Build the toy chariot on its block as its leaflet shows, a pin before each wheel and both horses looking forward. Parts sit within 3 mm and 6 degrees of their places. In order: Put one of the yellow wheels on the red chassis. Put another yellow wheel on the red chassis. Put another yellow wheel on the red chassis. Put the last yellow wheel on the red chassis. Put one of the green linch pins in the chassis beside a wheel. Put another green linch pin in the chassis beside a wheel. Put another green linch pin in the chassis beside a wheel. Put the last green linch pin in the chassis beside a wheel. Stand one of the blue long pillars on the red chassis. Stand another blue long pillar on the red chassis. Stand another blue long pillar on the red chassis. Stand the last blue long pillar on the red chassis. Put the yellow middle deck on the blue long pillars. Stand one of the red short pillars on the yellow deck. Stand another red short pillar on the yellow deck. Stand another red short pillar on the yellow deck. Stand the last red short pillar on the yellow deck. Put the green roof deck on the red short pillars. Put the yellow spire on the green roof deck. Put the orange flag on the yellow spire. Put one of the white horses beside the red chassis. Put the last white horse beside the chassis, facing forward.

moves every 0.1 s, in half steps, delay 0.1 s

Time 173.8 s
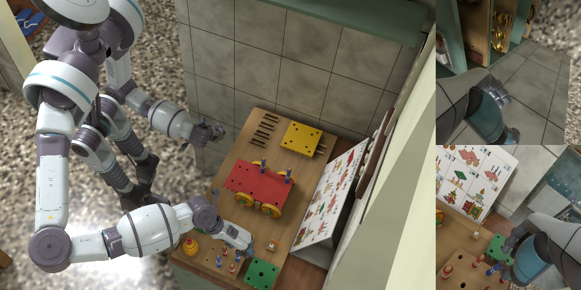C557 R503894402500600500590500457024t521536653i534579655m509580654e371823373 L473967583482534592430430512056t522481653i530404655m506404654e375920600

R500546500
R500532500t501502500i500498500m500498500
R502514501t501505500i500495500m500495500
R499506502
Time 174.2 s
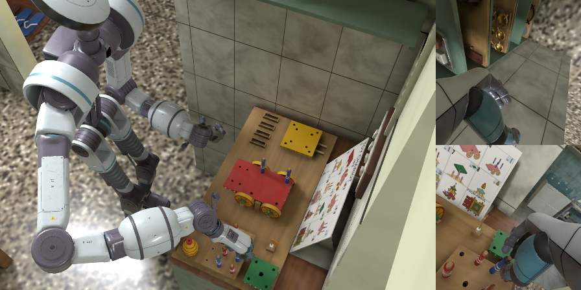C557 R503901402500600500590500456023t521536653i534579655m509580654e371826374 L473967583482534592430430512056t522481653i530404655m506404654e375920600

Rt500505500i500495500m500495500
Rt500504500i500495500m500495500
Rt500504500i500495500m500495500
Rt500504500i500494500m500495500
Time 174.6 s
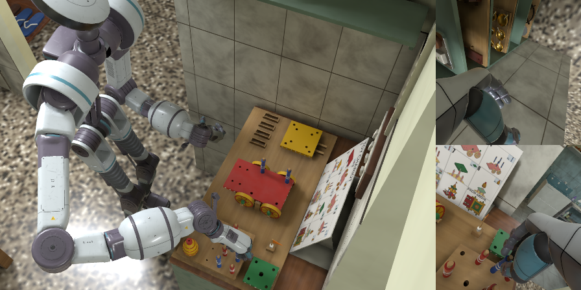C557 R503902402500600500590500456010t522542653i534572655m509573655e371826374 L473967583482534592430430512056t522481653i530404655m506404654e375920600

Rt500503499i499498499m500499499
Rt501509497i499497498m499497498
Rt501515494i498494497m499494496
Rt501516495m499493497
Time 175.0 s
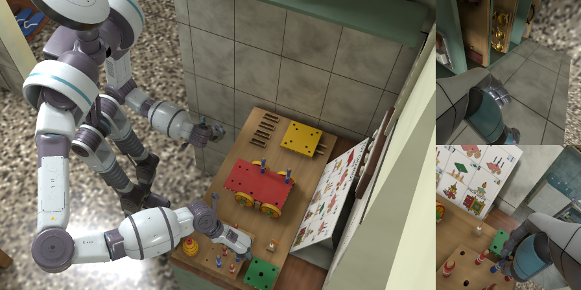C557 R503902402500600500590500456007t522543653i534571655m509572654e371826374 L473967583482534592430430512056t522481653i530404655m506404654e375920600

R502498501i498492497m500493497
R502494501
R500482500
R500466500
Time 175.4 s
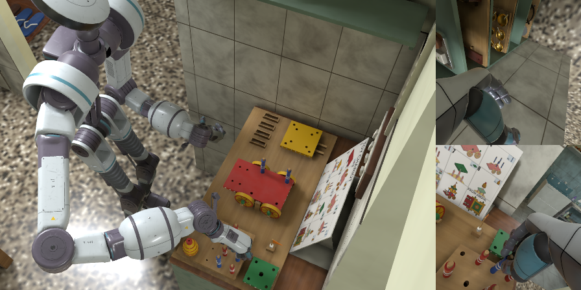C557 R503901402500600500590500456005t521545653i534571654m509571654e372826374 L473967583482534592430430512056t522481653i530404655m506404654e375920600

R502442501e498476496
R507424508e502472497
R515412519e514476498
R526414535500500500500e530484500
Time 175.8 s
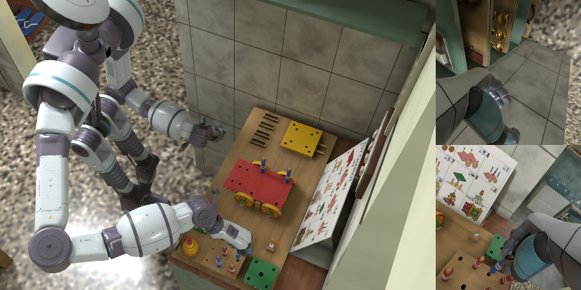C557 R504891403501600500590499456005t521545653i534571654m509571654e371822373 L473967583482534592430430512056t522481653i530404655m506404654e375920600

R538430552
R551446568498500499500
R562470583
R571492595e605520528
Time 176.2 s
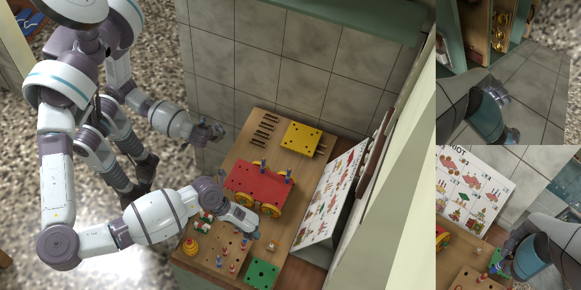C557 R511876412501600500590499456005t521545653i534571654m509571654e381820374 L473967583482534592430430512056t522481653i530404655m506404654e375920600

R577506603498500499500e614522535
R580514605e614526543
R578520606e610530550
R576522602e604528555
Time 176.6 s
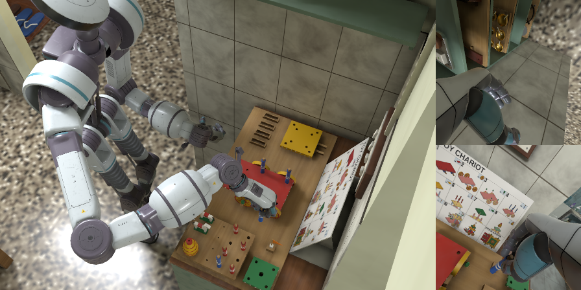C557 R526876433502600499590498456005t521545653i534571654m509571654e403825381 L473968583482534592430430512056t522481653i530404655m506404654e375920600

R564532587500500497500e588528553
R550538569e567528544
R528532539e536520528
R511522516
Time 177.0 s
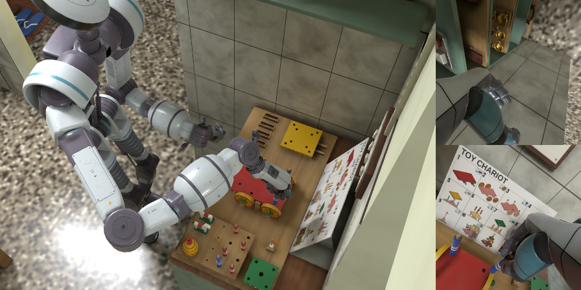C557 R539882451502600499590498456005t521545653i534571654m509571654e421831391 L473968583482534592430430512056t522481653i530404655m506404654e375920600

R500514500498500499500
R498508499
hold
hold
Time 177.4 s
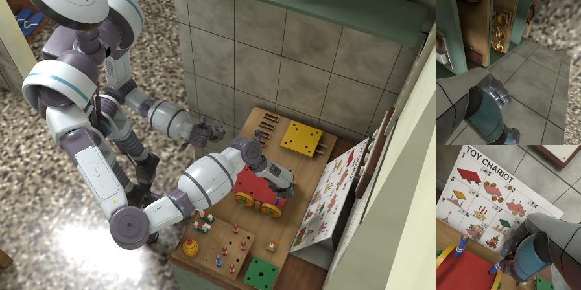C557 R540885453503600499590497456005t521545653i534571654m509571654e423833393 L473967583482534592430430512056t522481653i530404655m506404654e375920600

hold
R498502499
R497502500
R496504502
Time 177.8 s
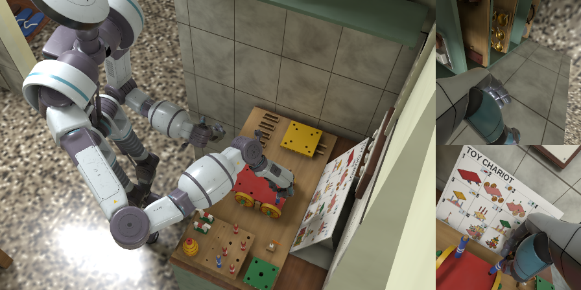C557 R540885453503600499590497456005t521545653i534571654m509571654e423833393 L473967583482534592430430512056t522481653i530404655m506404654e375920600

R497508500
R498512499
R500512500
R500508500
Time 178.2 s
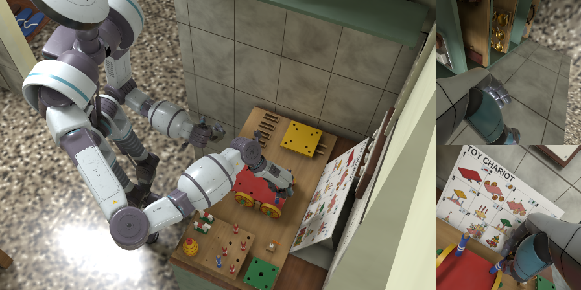C557 R540887453503600499590497456005t521545653i534571654m509571654e422834393 L473967583482534592430430512056t522481653i530404655m506404654e375920600

R500506500
R500508500
R500510500
R500508500
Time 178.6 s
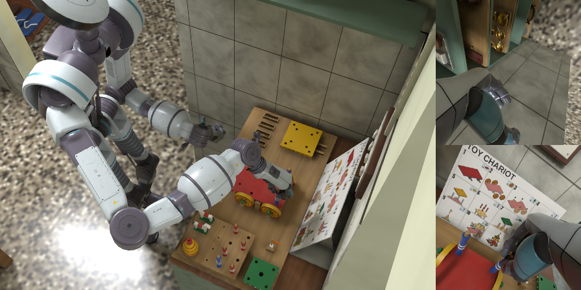C557 R540889453503600499590497456005t521545653i534571654m509571654e422835393 L473967583482534592430430512056t522481653i530404655m506404654e375920600

R500508500
R500508500
hold
hold
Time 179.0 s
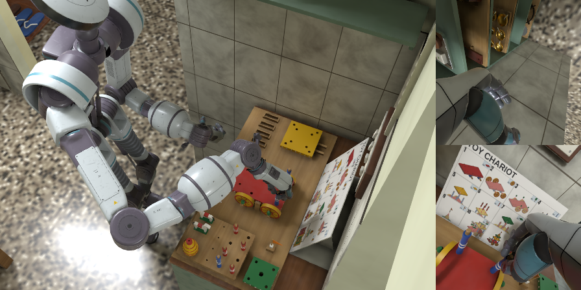C557 R540890453503600499590497456005t521545653i534571654m509571654e422835394 L473967583482534592430430512056t522481653i530404655m506404654e375920600

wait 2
Rt500507498i499496499m500496499
R500502500t500499500i500499500m500499500
Ri500501500m500501500
hold
Rt500500499i500501500m500502500
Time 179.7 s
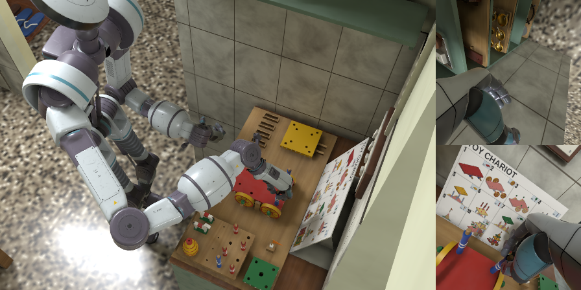C557 R540890453503600499590497456009t521543653i534572655m509572654e422835394 L473967583482534592430430512056t522481653i530404655m506404654e375920600

Rt500499500i500501500
Rt500496500i500505500m500505500
Rt500494501i500506500m500506500
Rt500496500m500504500
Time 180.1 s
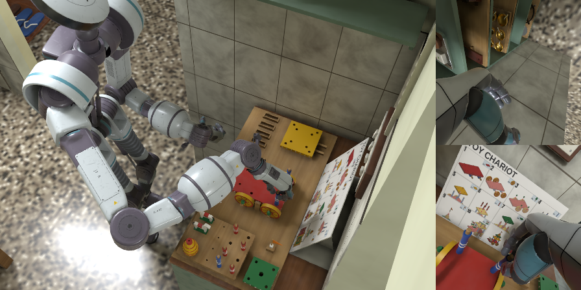C557 R540890453503600499590497456017t521539653i534576655m509577654e422835394 L473967583482534592430430512056t522481653i530404655m506404654e375920600

Ri500502500
R500486500
R499460502
R494438495e497470488
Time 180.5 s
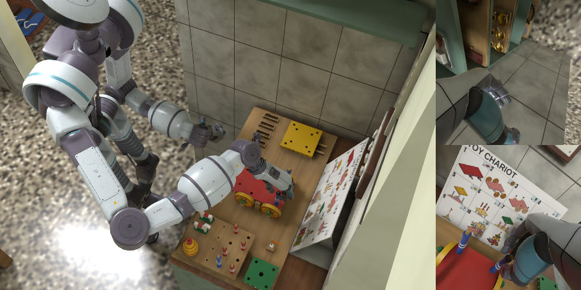C557 R540887453503600499590497456020t521538653i534578655m509578654e422834393 L473967583482534592430430512056t522481653i530404655m506404654e375920600

R482432484e488464480
R463446463t500498500i500502500m500502500e462468468
R443468440502500501500e433476456
R424492418e406482448
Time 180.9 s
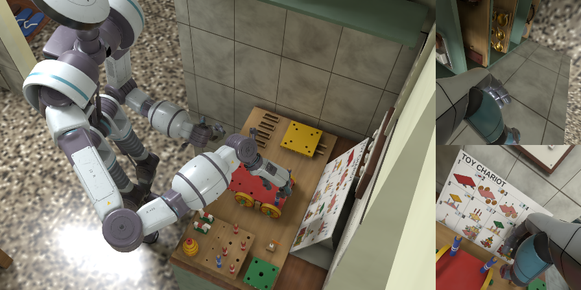C557 R533876446503600498590497456023t521536653i534580655m509580654e415828387 L473967583482534592430430512056t522481653i530404655m506404654e375920600

R413514410e389488447
R410526407502500501500e383488452
R413532407e379486460
R413536407502500504500e382482467
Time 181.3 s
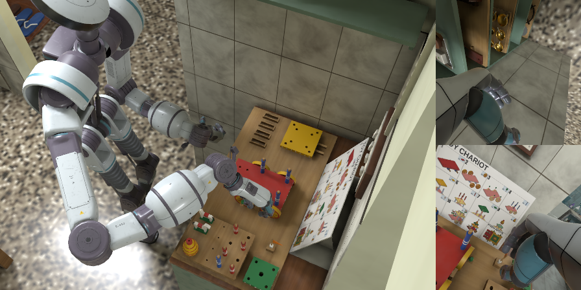C557 R518879430503600499590497456024t521536653i534580655m509580654e398826379 L473967583482534592430430512056t522481653i530404655m506404654e375920600

R413534407
R411536409
R411536409500500503500
R418532414
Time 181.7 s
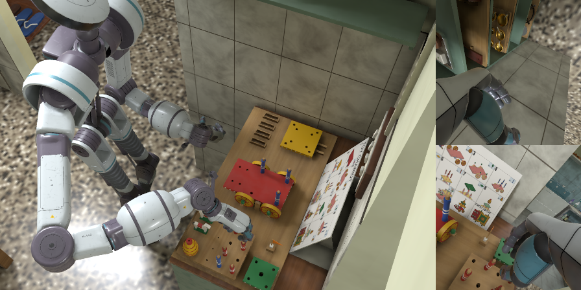C557 R500887411501600500590499456024t521536653i534580655m509580654e373822373 L473967583482534592430430512056t522481653i530404655m506404654e375920600

R428530426
R448526447502500501500
R472522471
R491516488
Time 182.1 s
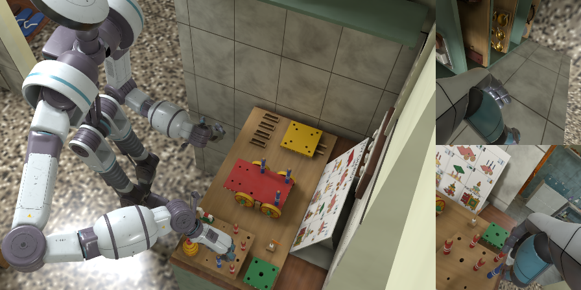C557 R486893397500600500590500456024t521536653i534580655m509580654e354817372 L473967583482534592430430512056t522481653i530404655m506404654e375920600

hold
hold
hold
hold
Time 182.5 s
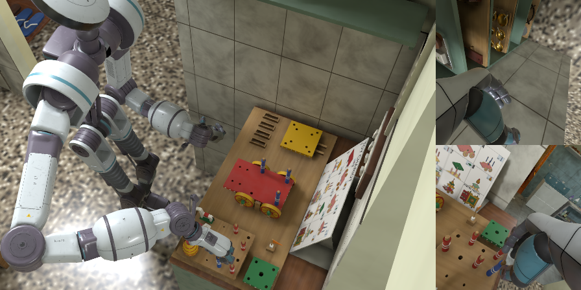C557 R487894397500600500590500456024t521536653i534580655m509580654e354817372 L473967583482534592430430512056t522481653i530404655m506404654e375920600

R500520500
R500540500
R500544500
R500530500t500501500i500498500m500498500
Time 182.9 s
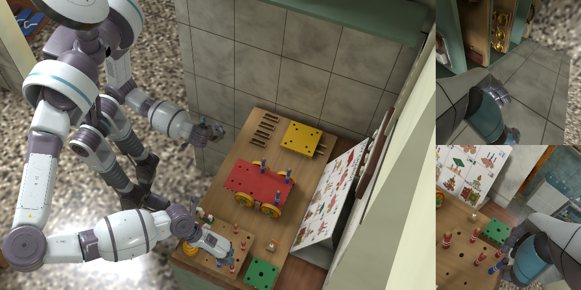C557 R486899397500600500590500456024t521536653i534580655m509580654e354818372 L473967583482534592430430512056t522481653i530404655m506404654e375920600

R500514500t500504500i500495500m500495500
Ri500495500
Rt500504500i500495500m500495500
Rt500503501i500495500m500495500
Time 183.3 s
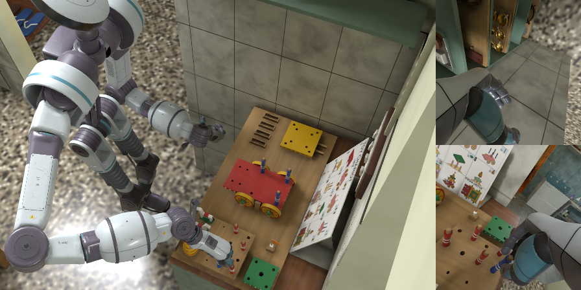C557 R486902397500600500590500456015t521539653i534575655m509575654e355820372 L473967583482534592430430512056t522481653i530404655m506404654e375920600

Rt500503501i500495500m500495500
Rt500504500i500494500m500495500
Ri500494500m500495500
Rt500504499i499498499m500499499
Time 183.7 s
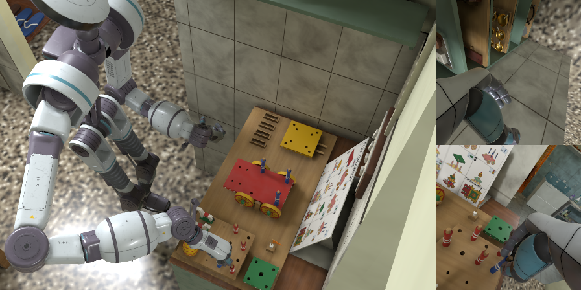C557 R486902397500600500590500456008t521541654i534570655m509570655e355820372 L473967583482534592430430512056t522481653i530404655m506404654e375920600

Rt501511497i498497498m500497498
R500500500500498500500t502517494i498495497m499494496
R500500500t502518494i498492497m499493496
Ri498491497m499492497
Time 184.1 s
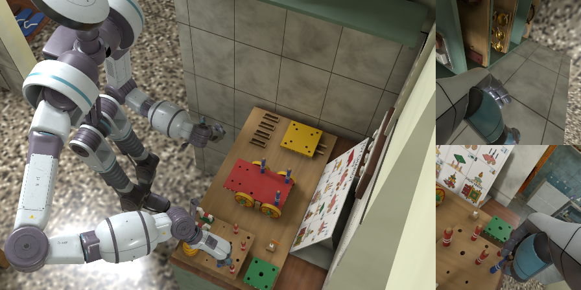C557 R486902397500600500590500457006t522544653i534571655m509570654e355820372 L473967583482534592430430512056t522481653i530404655m506404654e375920600

hold
R500496500t501515495e503492500
R500482500
R500462503
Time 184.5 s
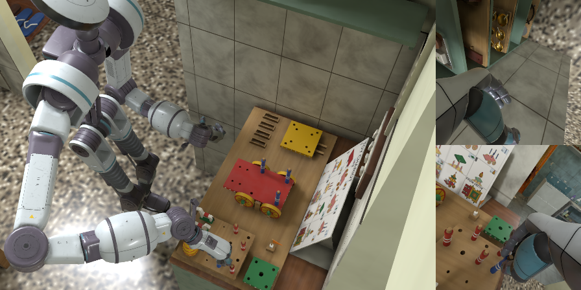C557 R487900397500600500590500457005t522544653i533570655m509569654e355818372 L473967583482534592430430512056t522481653i530404655m506404654e375920600

R499446512
R499432527
R501430561
R501440594498500499500
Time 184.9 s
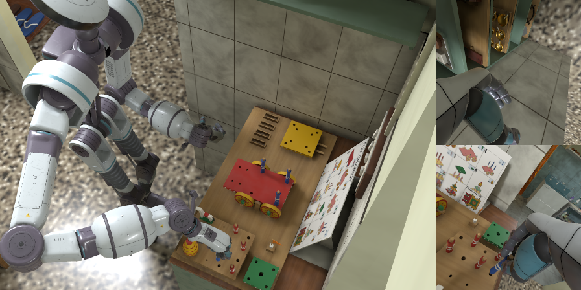C557 R486890401501600500590500457005t522544653i533570655m508569654e354816372 L473967583482534592430430512056t522481653i530404655m506404654e375920600

R504456619
R508470630e572520502
R521482633e596528506
R538488631500502500500e617538515
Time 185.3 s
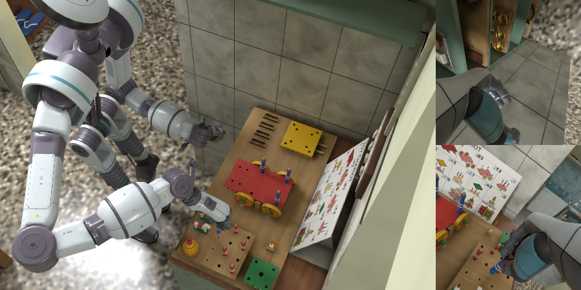C557 R487881428502600499590498457005t522544653i533570655m508569654e367820372 L472967583482534592430430512056t522481653i530404655m506404654e375920600

R560490622e634544526
R576494614500500500500e644542536
R590500603e647538545
R599504592498500499500e638534554
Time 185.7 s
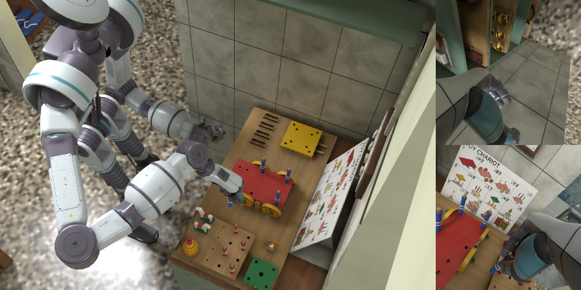C557 R499879449502600499590498456005t522544653i533570655m508569654e388826377 L473967583482534592430430512056t522481653i530404655m506404654e375920600

R592512577e615530554
R573524562e587528547
R541530535
R515526514t500515495i498490496
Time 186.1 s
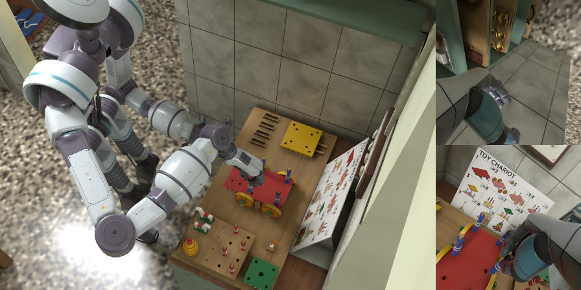C557 R517883464502600499590498456005t522544653i533570655m508569654e415834389 L473968583482534592430430512056t522481653i530404655m506404654e375920600

R500514500
R498506499
hold
hold
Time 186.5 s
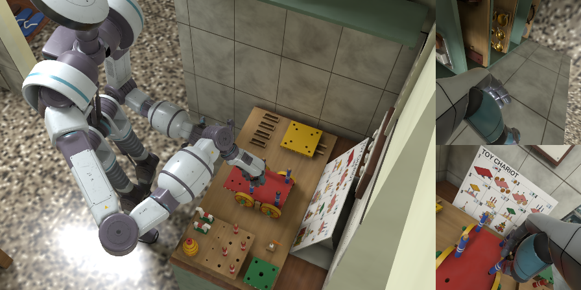C557 R517885464503600499590497456005t521544653i533570655m508569654e415835389 L473967583482534592430430512056t522481653i530404655m506404654e375920600

hold
hold
R498502499
R500504497
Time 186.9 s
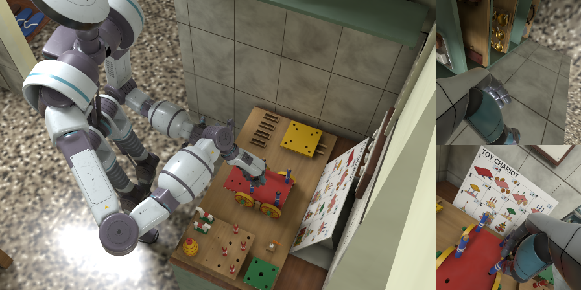C557 R517885464503600499590497456005t521544653i533570655m508569654e414835389 L473967583482534592430430512056t522481653i530404655m506404654e375920600

R500508497
R498508499
R498508499
R500508500
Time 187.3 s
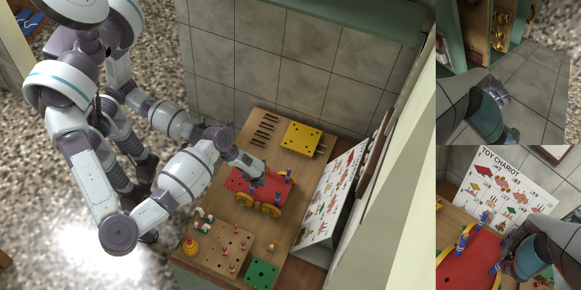C557 R517886464502600499590497456005t521544653i533570655m508569654e414835389 L473967583482534592430430512056t522481653i530404655m506404654e375920600

R500508500
R500508500
R500508500
R500510500
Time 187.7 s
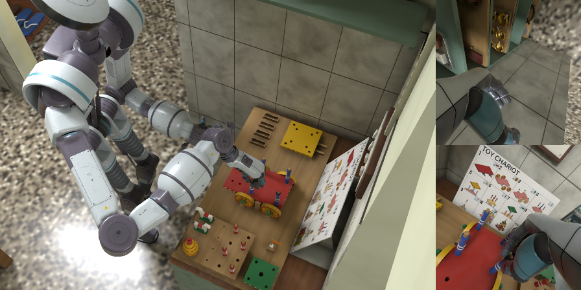C557 R517888464502600499590497456005t521544653i533570655m508569654e414836389 L473967583482534592430430512056t522481653i530404655m506404654e375920600

R500508500
R500508500
R500506500
hold
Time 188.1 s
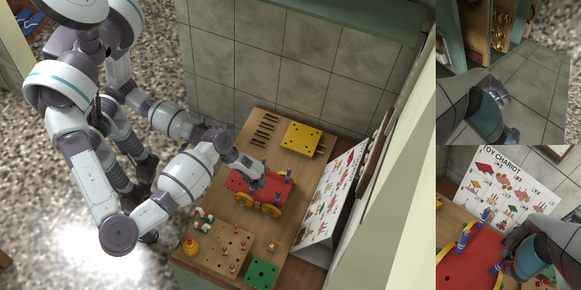C557 R517890464502600499590497456005t521544653i533570654m508569654e413837389 L473967583482534592430430512056t522481653i530404655m506404654e375920600

hold
Rt500511497i499493498m500494497
Rt500504499i500498499m500498499
Rt500499500i500501500m500501500
hold
Rt500499500i499501500m500501500
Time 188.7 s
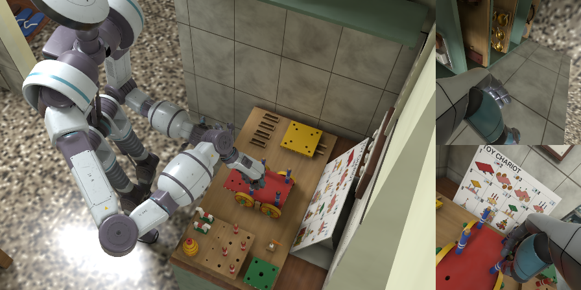C557 R517890464503600499590497456009t521542653i534572655m509570655e413837389 L473967583482534592430430512056t522481653i530404655m506404654e375920600

Rm500501500
Rt500498500i500503500m500503500
Rt500494500i500507500m500508500
Rm500508500
Rt501497500i500503500m500505500
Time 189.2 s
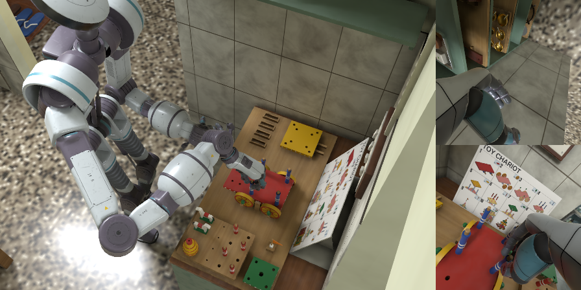C557 R517890464503600499590497456018t521538653i533577655m509576654e413837389 L473967583482534592430430512056t522481653i530404655m506404654e375920600

R500496500t501501500m500501500
R500474500
R500450503t500501500e508476496
R509452515e520476503
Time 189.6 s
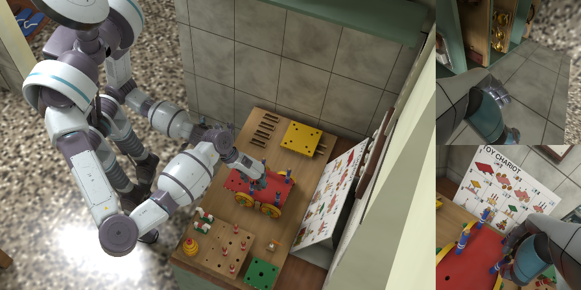C557 R517887464503600499590497456020t522538653i533578655m509579654e414835389 L473967583482534592430430512056t522481653i530404655m506404654e375920600

R521474529
R539496551
R554504564
R554508564e570512549
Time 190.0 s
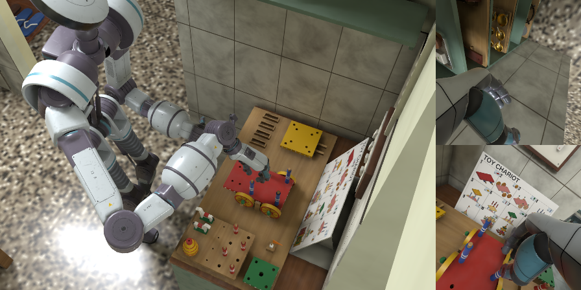C557 R522882471502600499590497456020t521538653i533578655m509579654e424836395 L473967583482534592430430512056t522481653i530404655m506404654e375920600

R542506553e555506540
R526502535
R514500518
R505500506
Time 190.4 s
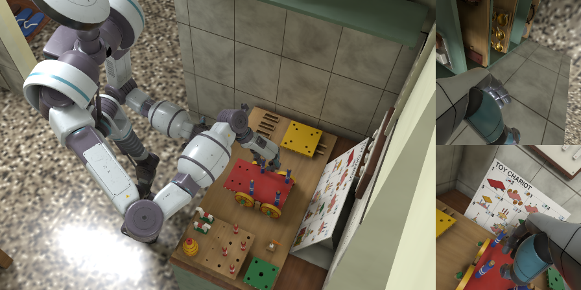C557 R530883481502600498590497456020t521538653i533578655m509579654e433836402 L473967583482534592430430512056t522481653i530404655m506404654e375920600

hold
hold
hold
Rt500497501i501505500
Rt499479503i501525500m501514501
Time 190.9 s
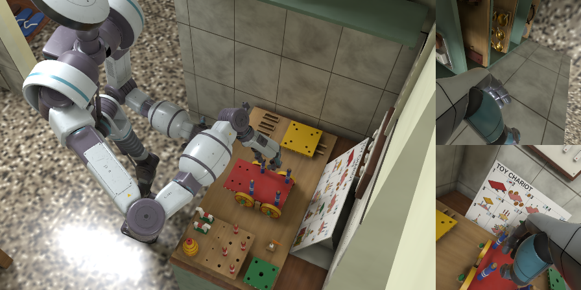C557 R530883481502600499590497456020t521538653i533578655m509579654e433837402 L473967583482534592430430512056t522481653i530404655m506404654e375920600

Rt497453499i500555492m500542498
Rt498436487i497568480m498564487
Rt501439474m497563477
Rt501465480i496523487
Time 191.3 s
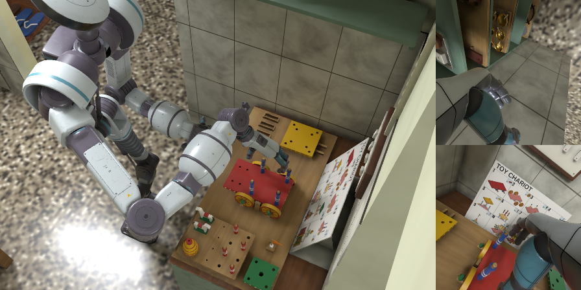C557 R530883481503600499590497456119t520473645i532648639m507642644e433837402 L473967583482534592430430512056t522481653i530404655m506404654e375920600

Rt502483486i498512491
Rm499506496
Rm499503498
Ri500501499
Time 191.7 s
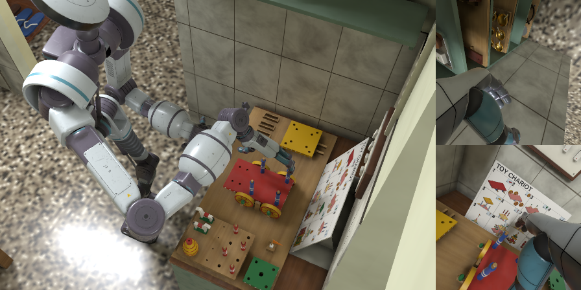C557 R530883481503600499590497456119t521456631i530660631m506660632e433837402 L473967583482534592430430512056t522481653i530404655m506404654e375920600

R507502508500494500500t500507507i500496504m500496504
R522504524500482500500t500511510i500492507m500492507
R539506545500468500500t500511509i500490509m500490509
R555510566500452500500t500510506i500489509m500489509e533492526
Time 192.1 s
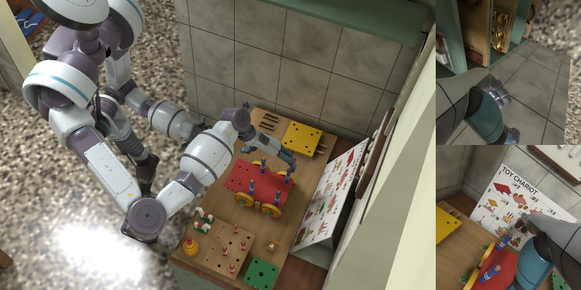C557 R534884486502600499594497467119t521465639i530653637m506653638e435837404 L473967583482534592430430512056t522481653i530404655m506404654e375920600

R566512579500442500500t500509505i500489509m500489509e540490533
R570512582500438500500t500501502i500500499m500500499e545490540
R571512585503438500500t500492496i499500500m500499500e547492544
R571514585503436500500t500494497i500498502m500497502
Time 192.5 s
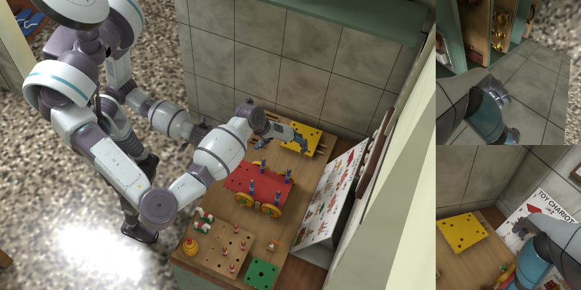C557 R548886502501600499600499509119t521469643i530647642m506647643e445834412 L473967583482534592430430512056t522481653i530404655m506404654e375920600

R569518584503436500500t500500499i500497503m500496504
R570522582503438500500t500504501i500496503m500497503
R566536579503438500500t500505502
R559554574503438500500t500505503
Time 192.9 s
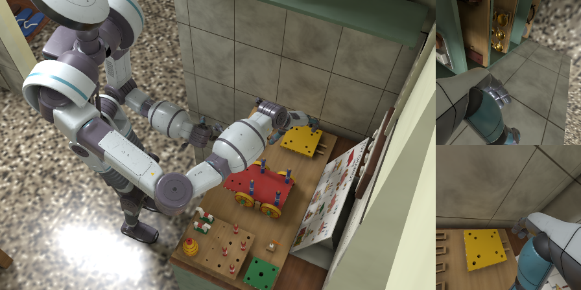C557 R560890517500600499589500546119t522470642i530643645m506643647e453833422 L473967583482534592430430512056t522481653i530404655m506404654e375920600

R552570563501438498500t500504502i500496501m500498500
R542582553501438498500t500500501i500499500m501500500
R532586540503442500500t500501501m500499500
R519582527503450500500t500504501i500498501m500499500
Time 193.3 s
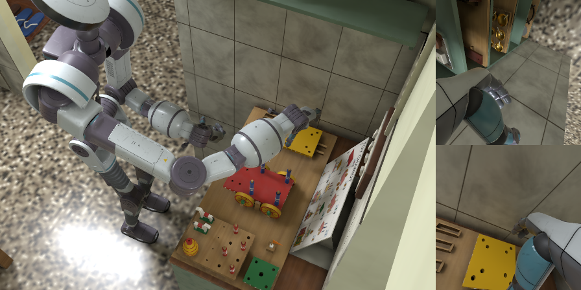C557 R570907530499600500556500583119t521473644i529641646m506642647e464842446 L473967583482534592430430512056t522481653i530404655m506404654e375920600

R512568517500462500500t500500499i500501500m500501500
R505544509498480499500t500499500m500501500
R502524504
R500510500
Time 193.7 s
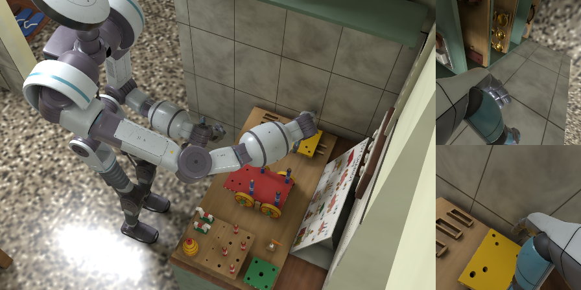C557 R572916533499600501541500591119t521474645i529641646m506642647e466847456 L473967583482534592430430512056t522481653i530404655m506404654e375920600

hold
R500500500500500500500
hold
hold
